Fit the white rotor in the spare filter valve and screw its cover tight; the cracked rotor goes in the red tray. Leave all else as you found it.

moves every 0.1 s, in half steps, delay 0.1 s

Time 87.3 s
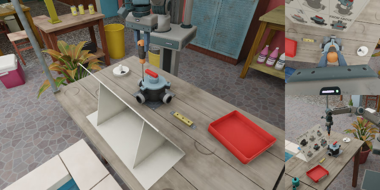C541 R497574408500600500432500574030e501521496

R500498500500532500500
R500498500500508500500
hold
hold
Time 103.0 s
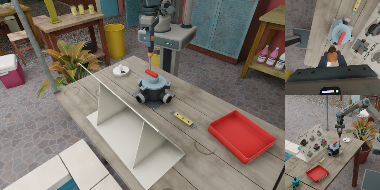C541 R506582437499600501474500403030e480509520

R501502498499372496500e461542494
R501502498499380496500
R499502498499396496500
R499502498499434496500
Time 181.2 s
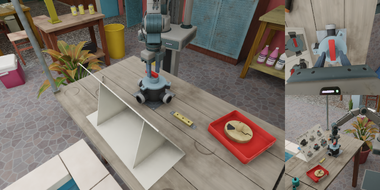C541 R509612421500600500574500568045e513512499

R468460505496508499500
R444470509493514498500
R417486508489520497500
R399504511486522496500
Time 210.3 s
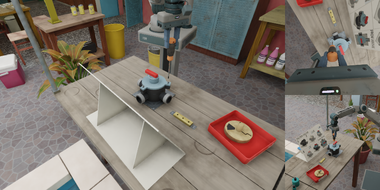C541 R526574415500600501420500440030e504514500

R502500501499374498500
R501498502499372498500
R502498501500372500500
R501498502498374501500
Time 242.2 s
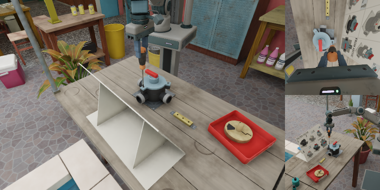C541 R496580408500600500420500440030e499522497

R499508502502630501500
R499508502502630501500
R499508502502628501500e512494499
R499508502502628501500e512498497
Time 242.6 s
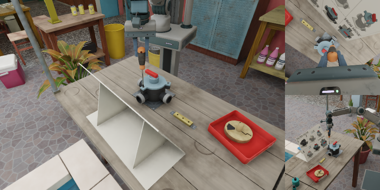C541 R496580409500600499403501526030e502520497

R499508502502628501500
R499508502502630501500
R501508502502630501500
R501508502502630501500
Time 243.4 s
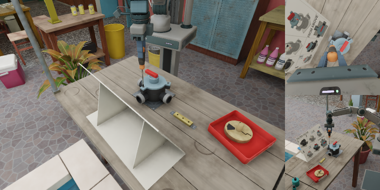C541 R496580409501600499546500589030e510518496

R501504502502616501500e513500496
R501490502502558501500
R498476501502490501500
R499464502502430499500
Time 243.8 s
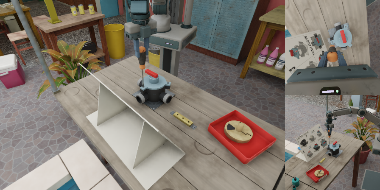C541 R496579409500600500587500549030e511517496

R499466502499394498500
R498480501499376498500
R498492501500374500500
R500498500500374500500
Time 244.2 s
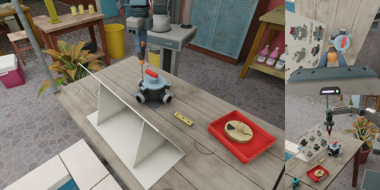C541 R496574409500600500531500595030e509518496

R500500500499374498500
R498498501499372498500
R498500499499372498500
R499500498500372500500
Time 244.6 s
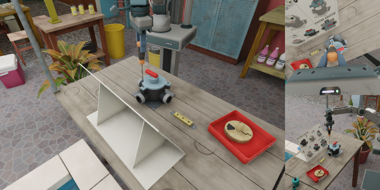C541 R496574409500600500446500584030e506519496

R500500500500374500500e479510500
R500498500500374500500
R500498500499372498500
R501498498499372498500
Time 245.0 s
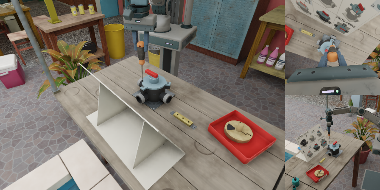C541 R495574409500600500401500510030e502521496

R502500499500372500500
R500500500500374500500
R500498500500374500500
R502498499499372498500
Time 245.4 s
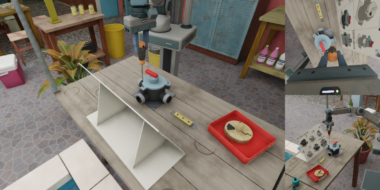C541 R496575409500600501422500437030e501522496

R502500501499372498500
R502500501499374498500
R501498502498384501500
R502498499498424501500e488506501
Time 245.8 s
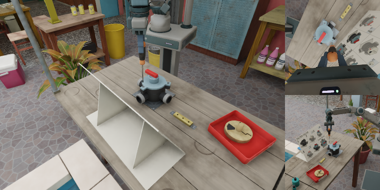C541 R496575408500600501511501401030e498523496

R500498500500466500500
hold
hold
R502498501
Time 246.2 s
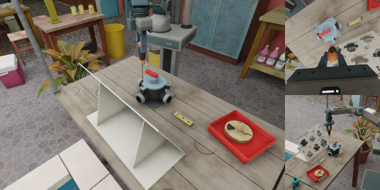C541 R496575408500600501535500406030e497524496

hold
hold
hold
R501512502500466500500
R502524501500434500500
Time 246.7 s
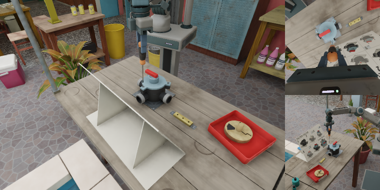C541 R496575408500600500536500407030e497524496

R502528501499434498500
R500520500499458498500
R498516501500492500500
R500514500500524500500
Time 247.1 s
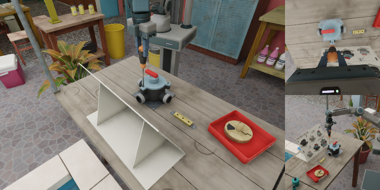C541 R496580409501600500569500427030e494526496

R502510501500548500500
R500510500500564500500
R499508498502590499500
R499508498502612499500
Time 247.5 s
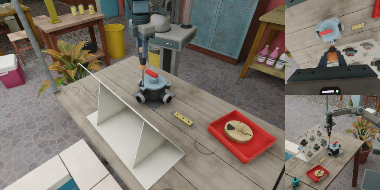C541 R496581409500600500539500408030e496524497

R500508500502626499500
R500508500500628500500e508492498
R498508501502630499500e508496498
R498508501502630499500e512496497
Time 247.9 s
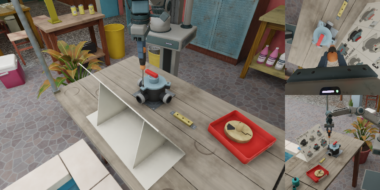C541 R496581408500600500456500410030e498522497

R498508501502630499500e514494498
R500508500502628501500e516494498
R500508500502628501500e516494498
R501508502502630499500
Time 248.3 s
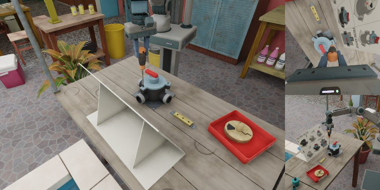C541 R496581408500600500402500479030e501521496

R499508502502630499500
R499508502502630499500
R501508502502630501500
R501508502502630501500
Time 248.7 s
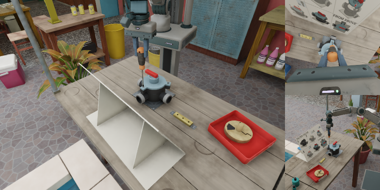C541 R496581409501600499423501563030e505519496

R501508502502628501500
R501508502502628499500
R502508501502630501500
R502508501502630501500
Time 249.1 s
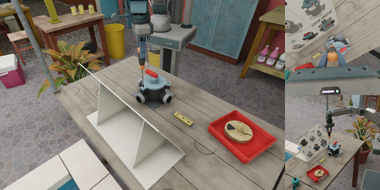C541 R496581409500600499489501599030e508518496

R502508501502630501500e515502496
R501506502502624499500
R501506502502606499500
R500504500502576499500
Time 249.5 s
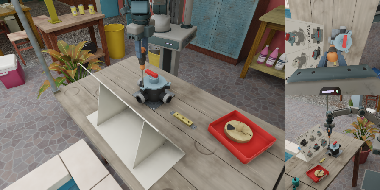C541 R496581409500600499571501571030e511517496

R500490500502526501500
R499476502502476499500
R499464502502426499500
R499466502499394498500
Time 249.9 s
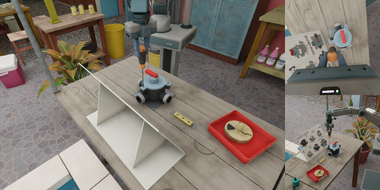C541 R496579409500600500585500553030e512517495

R499480498499378498500
R498492499499374498500
R498498501500372500500
R500498500498372501500
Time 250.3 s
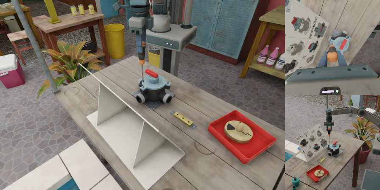C541 R496574409500600501521499598030e510518496

R500500500499372498500
R500500500499374498500
R499500498500374500500
R499498498500372500500
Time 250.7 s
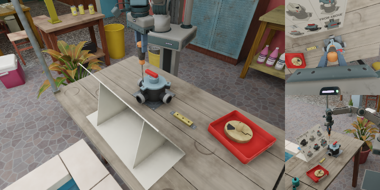C541 R496575409500600500429500570030e506519496

R502498499500372500500e479510500
R500500500499372498500
R500500500499374498500
R502500499499374498500
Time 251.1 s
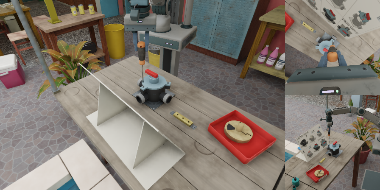C541 R496575408500600500401500487030e502521496

R504500499500372500500
R500498500500372500500
R501498502498374501500
R502498499499374498500
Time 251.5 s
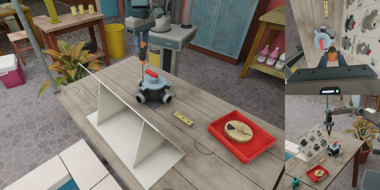C541 R496575408500600501448501415030e500522496

R502498501499374498500
R500500500500382500500
R501500502498422501500
R502498501500466500500
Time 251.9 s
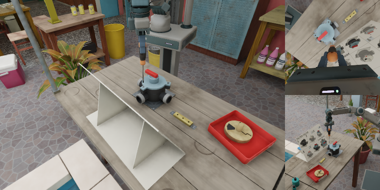C541 R496575408500600500521500402030e499523496

hold
hold
hold
hold
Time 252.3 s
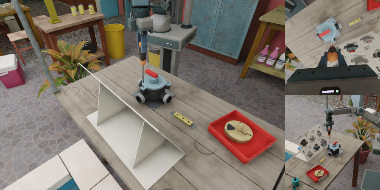C541 R497575408500600501535500406030e499523496

hold
R500512500500468500500
R498524501500440500500
R499526502499438498500
R499520502499460498500e480508503
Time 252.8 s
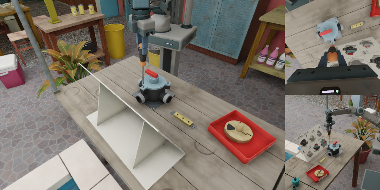C541 R496578408500600501558501419030e497524496

R501516502500494500500
R500516500500528500500
R500510500500572500500
R499510498500606500500
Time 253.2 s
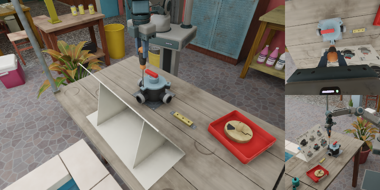C541 R496581409500600500556500417030e495524497

R499508498502624499500
R499508498502626501500
R499508498502628501500
R498508499502628499500
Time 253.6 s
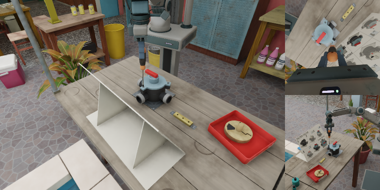C541 R496581408500600500475500403030e499523496

R498508501500630500500
R498508501501630502500e509494502
R498508501502628501500
R498508501502628499500
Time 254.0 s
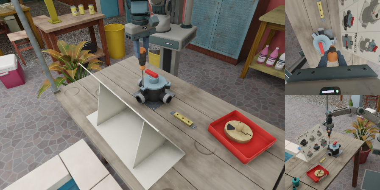C541 R496581408500600499414500450030e501521496

R499508502502630499500
R501508502502630501500
R501508502502628501500
R501508502502628501500
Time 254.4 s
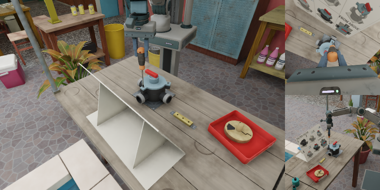C541 R496581408500600500411501546030e505519496

R501508502502628501500
R501508502502630501500
R501508502502630501500
R501508502502630501500
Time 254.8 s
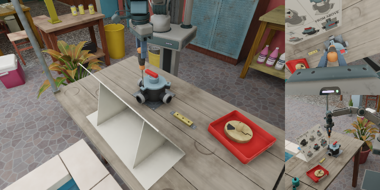C541 R496581409500600500481501598030e509518496

R501508502502628499500
R501508502502628501500e513500496
R500508500502628501500
R500504500502616501500
